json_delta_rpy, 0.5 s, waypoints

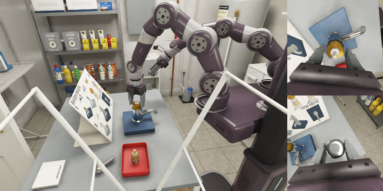R 553 250 227, 31 58 -75, 88 -47 0, 54. L 344 428 144, 0 0 -100, -76 -65 0, 62. Base. Camera -393 651 643, 81 -29 -50, -35 -94 -3

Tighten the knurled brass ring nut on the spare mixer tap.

{"right": {"position": {"x": 0.0, "y": 0.0, "z": 0.1}, "grip": 0.47}, "left": {"position": {"x": 0.4, "y": 0.2, "z": 0.1}, "rotation": {"roll": -0.1, "pitch": 0.0, "yaw": 2.3}, "grip": 0.26}, "base": {"forward": -0.1, "left": 0.1, "turn_left": 0.0}}
